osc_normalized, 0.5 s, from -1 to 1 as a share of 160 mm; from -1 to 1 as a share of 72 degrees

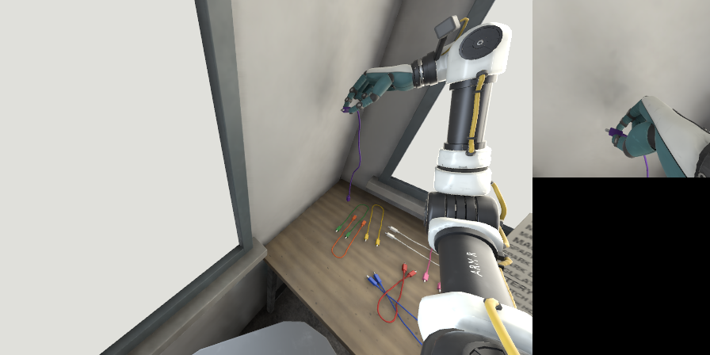R 502 -373 502, 10 59 -80, 97 12 21, 0, tips 16 37 124, 16 59 126, 7 45 63, -10 43 56, -22 42 51. Base. Camera 86 -28 664, 74 -20 -64, -25 -97 0

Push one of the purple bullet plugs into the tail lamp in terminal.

[0.007, -0.003, 0.067, 0.000, -0.007, -0.006, 0.99, 0.000, 0.000, 0.000, 0.000, 0.000, 0.000, 0.000, 0.000, 0.000, 0.000, 0.000, 0.000, 0.000, 0.000, 0.000, 0.000, 0.000, 0.000]
